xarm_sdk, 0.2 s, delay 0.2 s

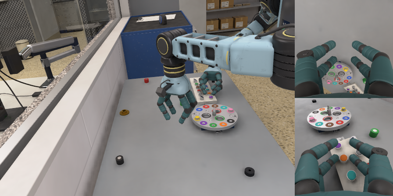R 337 -203 39, 35 85 -39, 92 -39 0, 20, tips 19 -18 131, 19 18 131, -19 19 131, -19 -19 131. L 507 153 145, 0 1 -100, 84 -54 0, 30, tips 18 23 131, 19 -23 131, -19 -22 131, -19 23 131. Base. Camera 540 767 531, 7 -88 -46, -99 -2 -11
right.set_servo_cartesian([336.8, -203.0, 39.3, -179.9, -67.2, 67.3])
right.set_gripper_position(155)
right.move_thumb(18.6, -18.4, 131.0)
right.move_index(18.6, 18.2, 131.3)
right.move_middle(-18.6, 19.0, 131.0)
right.move_ring(-18.6, -18.8, 131.2)
left.set_servo_cartesian([506.6, 152.7, 144.8, -179.7, -0.7, 57.0])
left.set_gripper_position(227)
left.move_thumb(18.5, 22.8, 131.0)
left.move_index(18.6, -23.2, 131.0)
left.move_middle(-18.6, -22.4, 131.2)
left.move_ring(-18.6, 23.2, 131.0)
base.move(0.0, 0.0, 0.0)

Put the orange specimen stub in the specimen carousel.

right.set_servo_cartesian([336.6, -203.0, 38.6, -179.9, -67.0, 67.2])
right.set_gripper_position(69)
right.move_thumb(18.6, -13.4, 131.0)
right.move_index(18.6, 12.2, 131.3)
right.move_middle(-18.6, 14.0, 131.0)
right.move_ring(-18.6, -13.8, 131.2)
left.set_servo_cartesian([506.4, 152.7, 145.0, -179.7, -0.7, 57.0])
left.set_gripper_position(225)
left.move_thumb(18.5, 23.2, 131.0)
left.move_index(18.6, -23.6, 131.2)
left.move_middle(-18.6, -22.6, 130.8)
left.move_ring(-18.6, 23.6, 131.0)
base.move(-0.1, 0.0, 0.0)
